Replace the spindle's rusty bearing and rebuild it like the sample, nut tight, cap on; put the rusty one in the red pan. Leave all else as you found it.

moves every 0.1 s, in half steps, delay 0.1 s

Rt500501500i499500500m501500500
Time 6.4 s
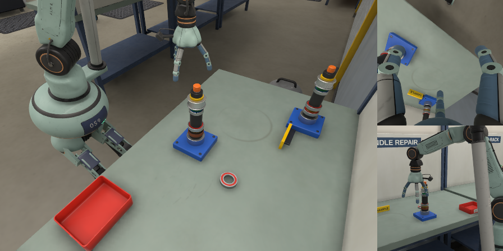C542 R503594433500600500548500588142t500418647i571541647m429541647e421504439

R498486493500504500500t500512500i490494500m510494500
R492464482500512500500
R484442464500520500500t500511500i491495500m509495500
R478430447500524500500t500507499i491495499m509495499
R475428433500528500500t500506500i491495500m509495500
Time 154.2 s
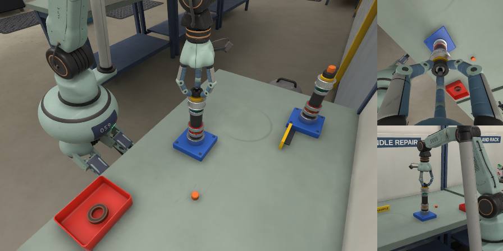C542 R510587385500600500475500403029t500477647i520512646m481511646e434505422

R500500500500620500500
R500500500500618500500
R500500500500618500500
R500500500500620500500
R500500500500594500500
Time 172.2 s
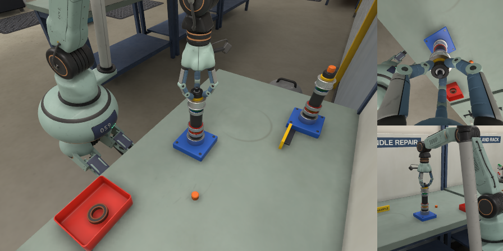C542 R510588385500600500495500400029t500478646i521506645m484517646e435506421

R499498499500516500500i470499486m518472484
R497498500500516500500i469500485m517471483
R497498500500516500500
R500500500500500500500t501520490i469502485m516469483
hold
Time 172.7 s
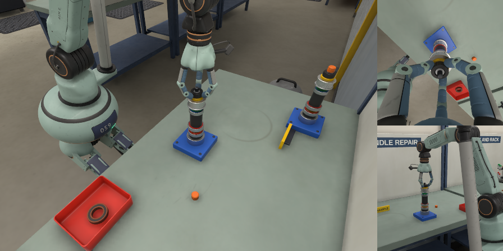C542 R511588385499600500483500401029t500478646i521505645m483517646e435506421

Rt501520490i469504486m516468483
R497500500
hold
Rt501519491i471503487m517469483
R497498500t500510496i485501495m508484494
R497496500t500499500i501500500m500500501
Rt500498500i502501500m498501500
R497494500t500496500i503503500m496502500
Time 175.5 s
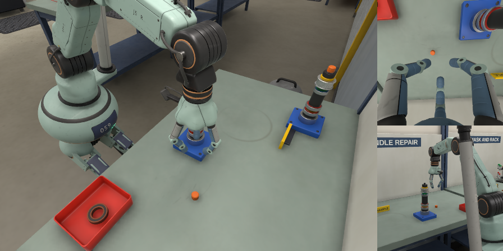C542 R508601341500600501589500546044t500471646i526515647m474516646e446522399

R499596466
R499598475
R498584485
R500560494
R501534499
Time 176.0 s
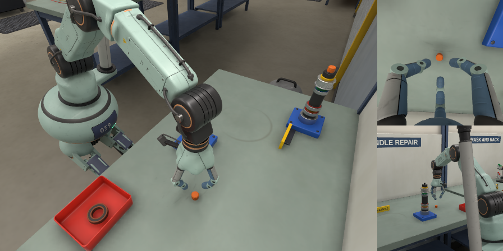C542 R507626332500600501584500554044t500471646i526515647m474516646e451533391

R500518500
R500508500
hold
hold
R500502500
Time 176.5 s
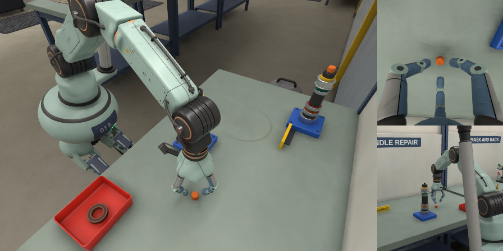C542 R508631332500600500584500554044t500471646i526515647m474516646e452534390

R503522500
R503542500
R503548500
R503540500
R503524500
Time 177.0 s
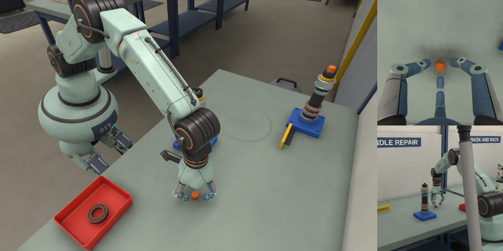C542 R508639332500600500584500554044t500471646i526515647m474516646e454538388

R500508500
hold
hold
R500500500t500505500i495497500m505497500
R500502500t500511500i489494500m510494500
Rm510494500
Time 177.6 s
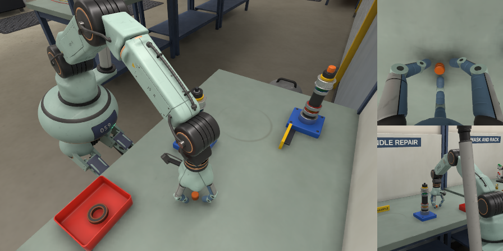C542 R508641332500600500584500554042t500471646i526514647m475515646e455539388

R500502500t500503500i498499499m502498499
Rt500504499i494497498m506496498
Rt500504500i497498500m503498500
Rt500502499i496498499m503498499
Rt500504498i494497497m506497497
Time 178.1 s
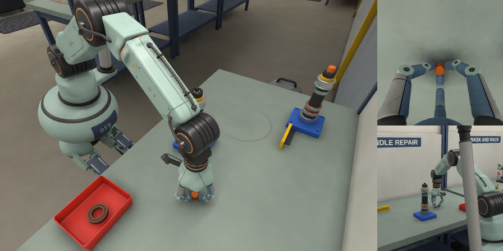C542 R508642332500600500584500554020t500482646i516509646m484509646e455539388

Rt500505497i492495495m508495495
Ri493496496m507496496
Ri493496497m507496497
Rt500506498
hold
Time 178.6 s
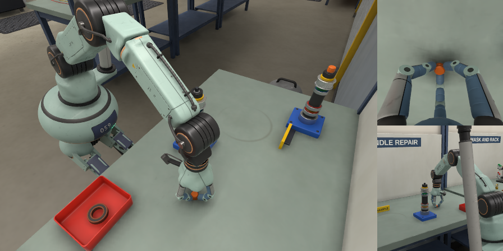C542 R508642332500600500584500554017t500482645i514508645m486508645e455539388

R500496500
R500484500500498500500
R500464500
R500440503
R500418508
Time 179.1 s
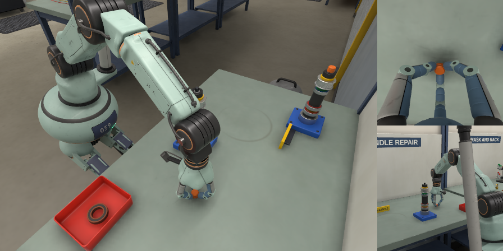C542 R508638332500600500584500555017t500483646i514508645m486508645e454537388

R501404517
R500396527
R500398538
R500402547
R502406557500498500500
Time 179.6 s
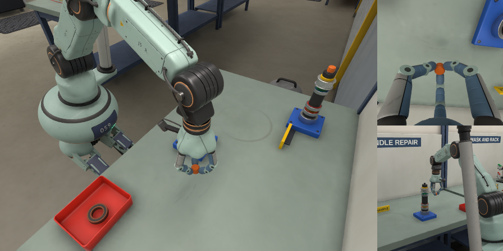C542 R508613338500600500584500555017t500483646i514508645m486508645e448526396

R502412565
R503420573
R501426578
R502432583
R503440590
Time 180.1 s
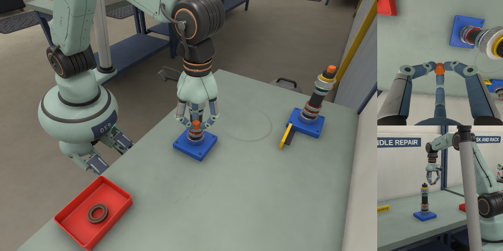C542 R509589356500600499583500555017t500483646i514508645m486508645e441513409

R504454596501498501500m506495497
R502468595
R502484581
R501496558
R501502528
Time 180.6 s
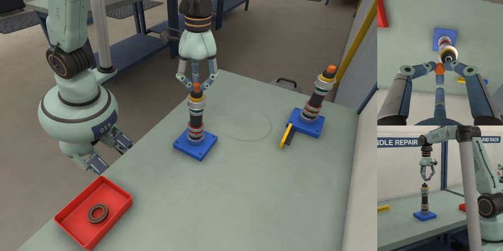C542 R510578381500600499583500556017t500482646i514508645m485508645e433505421

R500502508
hold
hold
R503514500
R504524501
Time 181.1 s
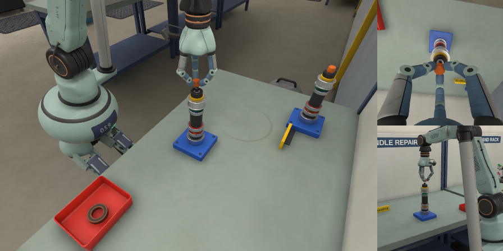C542 R510579385500600500583500556017t500482646i514508645m485508645e432504423

R503518500
R500506500
hold
hold
Rt500504498i495496498m505497498
Rt500501499i498499499m502499499
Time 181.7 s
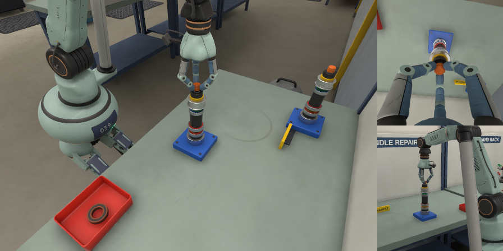C542 R510582385500600500583500556017t500482646i514508645m485508645e433505422

R500498500t500499500i501501500m499501500
R500494500t500497500i503502500m497502500
R499482499
R499476499
R500482500t500499500i502501500
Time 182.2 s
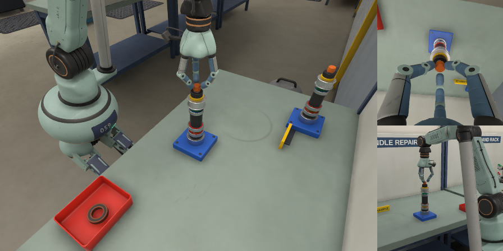C542 R510579385500600500583500556024t500479646i516510646m483510645e433505422

R500494500t500499501i502501501m498501501
Rt500498501i503501501
Ri502501501m498501501
Rt500505500i496498500m503499500
Rt500505500i496498500m504498500
R500498500t500505500i496498500
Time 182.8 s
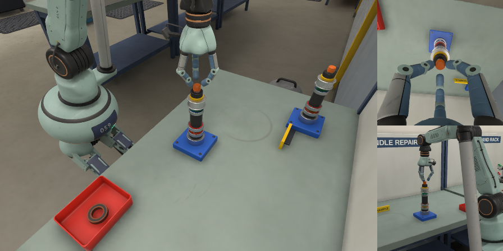C542 R510578385500600500583500556025t500480647i518510647m482510646e432505422

Rt500505500i496498500m504498500
Rt500505500i496498500m504498500
Rt500505500i496498500m504498500
Rt500505500i496497500m504498500
Rt500505500i496497500m504498500
